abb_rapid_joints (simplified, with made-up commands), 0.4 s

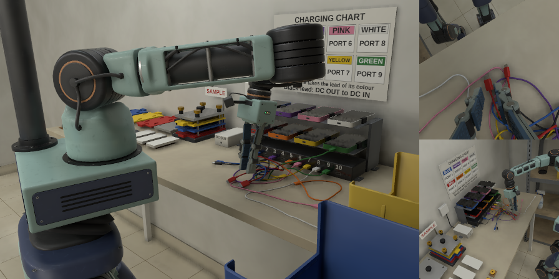R joints 45 84 85 111 -76 87 -114, 430 76 65, -18 1 -98, 2 100 1, 22. Torso joints 388. Base. Camera -117 -689 417, 47 84 -28, 87 -50 -3
MoveAbsJ [45.1,83.9,85.4,111.4,-76.3,87.4,-114.0], v10, fine, tool0;
g_MoveTo 21.9;
Set_torso [388.0];
Set_base [0.0,0.0,0.0];

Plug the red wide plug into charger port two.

MoveAbsJ [45.2,83.8,84.6,111.9,-76.9,86.7,-114.6], v20, fine, tool0;
Set_torso [386.9];
Set_base [0.0,-0.1,0.0];
